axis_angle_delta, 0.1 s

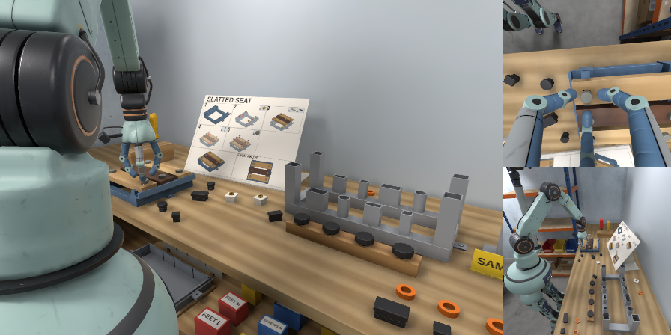R 322 373 86, 0 -1 -100, 56 83 -1, 37, tips 0 -26 147, 23 13 147, -23 13 147. Base. Camera -114 -370 354, 74 60 -30, 63 -78 -2

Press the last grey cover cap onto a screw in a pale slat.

position: -0.1 0.0 -0.2; gripper: 3.7; thumb: 0.0 0.1 -0.1; index: 0.0 0.0 0.0; middle: 0.0 0.0 0.0
base: 0.0 0.0 0.0
